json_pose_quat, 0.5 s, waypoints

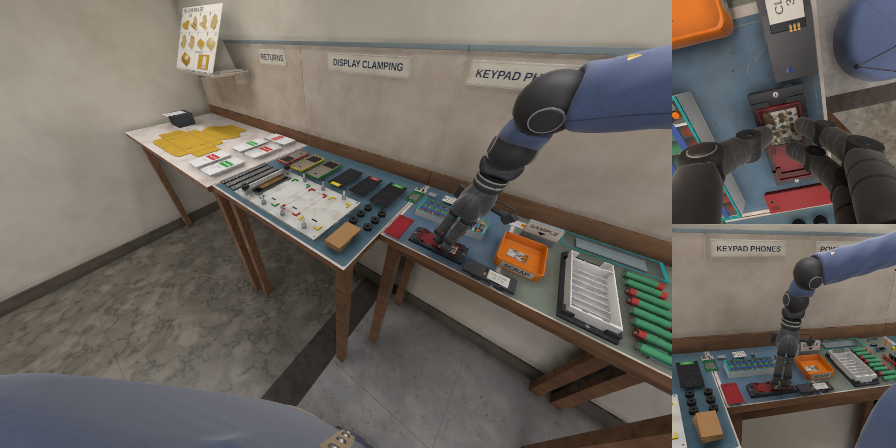R 662 14 37, 1 13 -99, -92 39 4, 18, tips 0 -24 177, 15 21 178, -15 13 176. Camera 128 42 471, 64 41 -65, 53 -85 0
{"arm": {"position": [0.662, 0.014, 0.037], "rotation": [0.041, -0.550, 0.832, 0.050], "gripper": 0.018, "thumb": [0.000, -0.024, 0.177], "index": [0.015, 0.021, 0.178], "middle": [-0.015, 0.013, 0.176]}}

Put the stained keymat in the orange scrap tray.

{"arm": {"position": [0.669, -0.006, 0.062], "rotation": [0.042, -0.551, 0.832, 0.049], "gripper": 0.000, "thumb": [0.000, -0.015, 0.174], "index": [0.015, 0.015, 0.177], "middle": [-0.015, 0.014, 0.176]}}
